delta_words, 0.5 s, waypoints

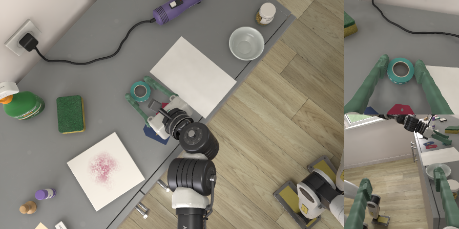R 403 858 394, -54 30 -78, -81 7 59, 124. L -77 1006 216, -58 55 60, 72 0 70, 52. Camera 1832, 1 99 15, 100 -1 0

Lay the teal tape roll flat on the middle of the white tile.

R right 0 L left 7 up 31 near 16 ccw 1 close 10
